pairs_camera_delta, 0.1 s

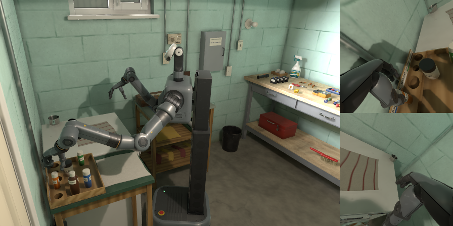R -403 -120 1941, -1 91 41, -100 -4 5, 96, tips 17 -13 122, 29 106 123, 6 107 125, -18 107 121. L -550 260 1212, -7 92 38, 96 17 -23, 48, tips 17 -15 124, 26 -79 124, 6 -79 125, -13 -40 66. Base. Camera 886, 1 -91 -41

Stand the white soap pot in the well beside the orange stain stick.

R: position x=+0 y=+0 z=+0 | L: position x=-1 y=-17 z=+34 rotation rx=-4.6 ry=+6.6 rz=+4.9 grip=+20 thumb thumb_x=+0 thumb_y=+9 thumb_z=+0 index index_x=+1 index_y=-9 index_z=+0 middle middle_x=+0 middle_y=-9 middle_z=+0 ring ring_x=+0 ring_y=+0 ring_z=+0
